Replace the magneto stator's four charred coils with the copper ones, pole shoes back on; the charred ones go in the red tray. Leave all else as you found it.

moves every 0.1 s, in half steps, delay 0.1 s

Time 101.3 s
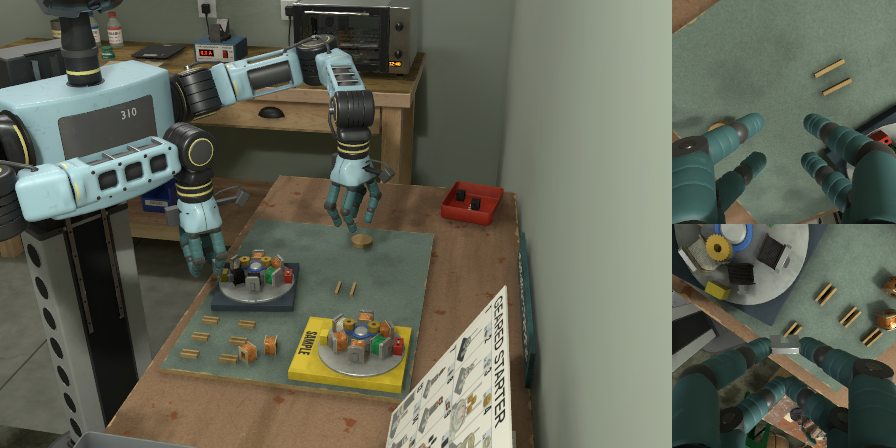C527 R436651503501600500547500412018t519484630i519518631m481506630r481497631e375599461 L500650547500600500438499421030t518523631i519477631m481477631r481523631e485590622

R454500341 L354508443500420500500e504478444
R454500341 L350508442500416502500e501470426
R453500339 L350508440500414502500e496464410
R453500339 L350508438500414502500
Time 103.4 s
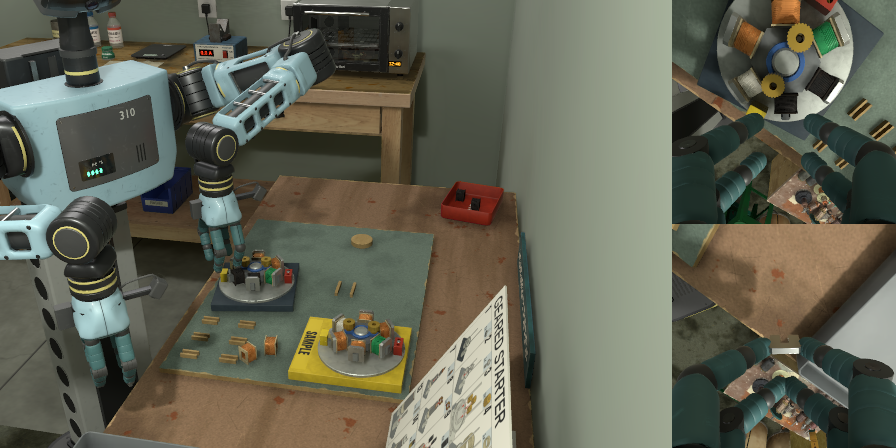C527 R417651437500600500547500412018t519484630i519518631m481506630r481497631e341601451 L442656522500600499547500412030t518523631i519477631m481477631r481523631e480581586

R502498506 L500500504
hold
L500500504
hold
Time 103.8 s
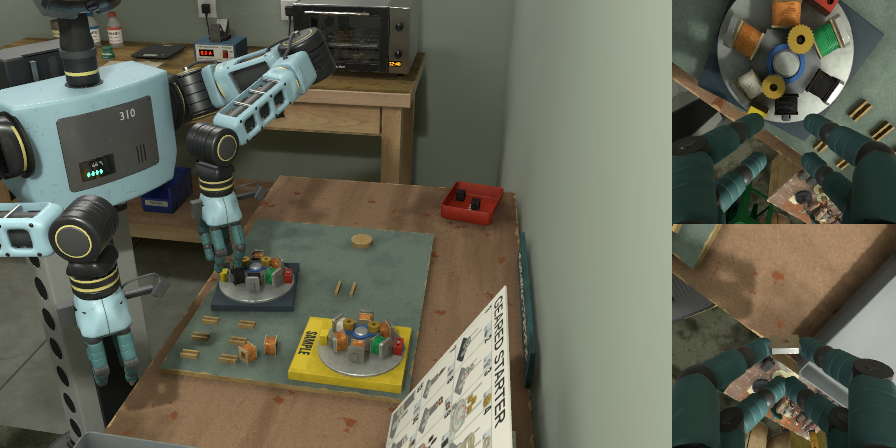C527 R417651437500600500547500412018t519484630i519518631m481506630r481497631e342600451 L443656523500600499547500412030t518523631i519477631m481477631r481523631e480580586

L502506502
L502522500
L504536500502498500500
R498498502 L502542500
L502538502t500494500i500504500m500505500r500495500
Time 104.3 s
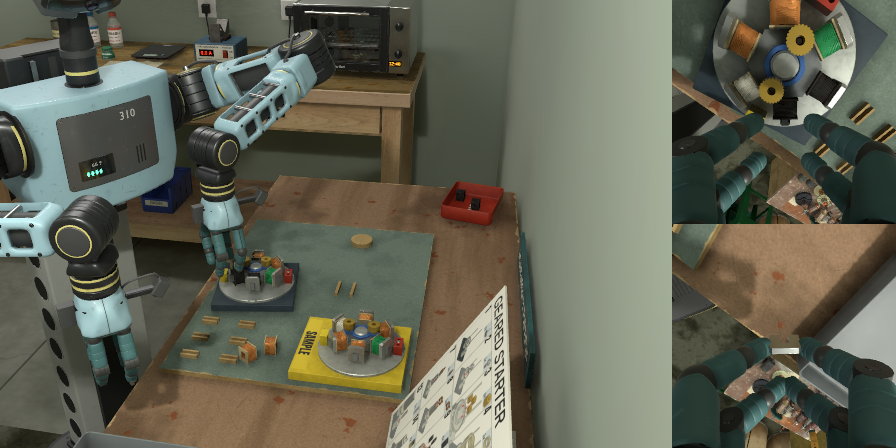C527 R417651437500600500547500412018t519484630i519518631m481506630r481497631e342600451 L443660523500600500548500412030t518523631i519477631m481477631r481523631e480582585

L500524502
L500512502t500494500i500504500m500505500r500495500
Lt500494500i500504500m500505500r500495500
Lt500499499i500504500m500505500r500495500
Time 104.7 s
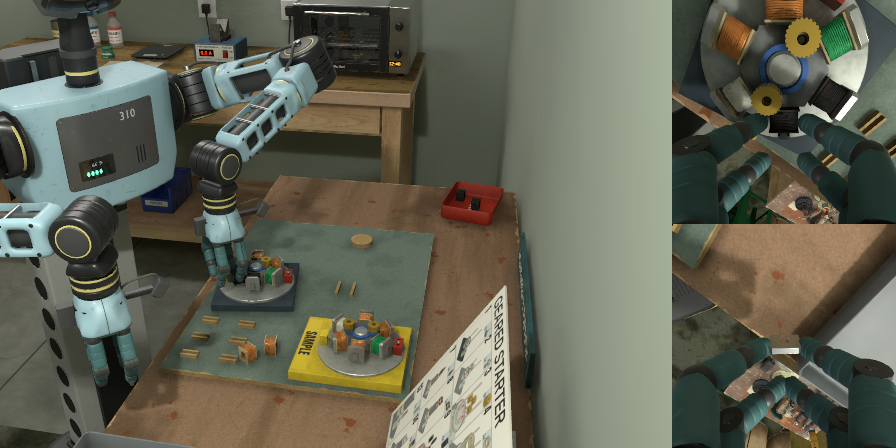C527 R417651437500600500547500412018t519484630i519518631m481506630r481497631e342600451 L443664522500600501548501412022t518518632i519480631m481481631r481519631e481584584

L498500504i500499500m500505500r500495500
Lt500501499m500505500r500495500
Li500499500m500505500r500495500
Rt500528486i499455465 Lm500505500r500495500
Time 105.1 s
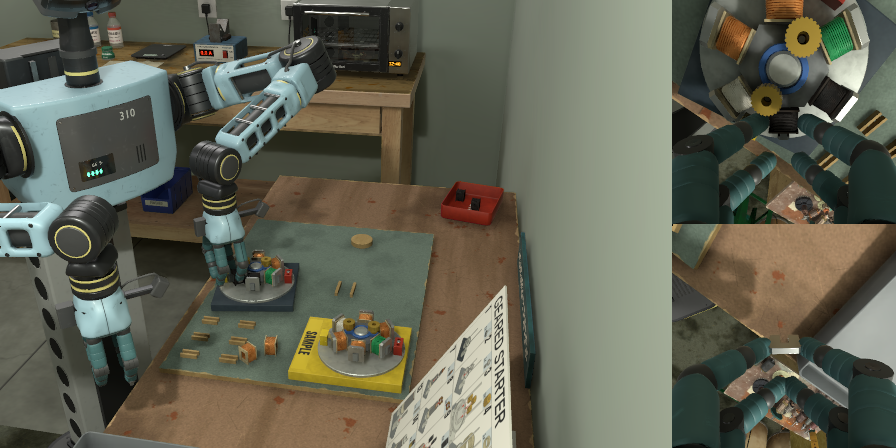C527 R417651437500600500547500412018t519484630i519518631m481506630r481497631e342600451 L443665522500600501548500412022t518518631i519480631m481486631r481514631e481584584

Lm500505500r500495500
Lm500505500r500495500
Lm500505500r500495500
Lt500491497i500514495m500513494r500487494
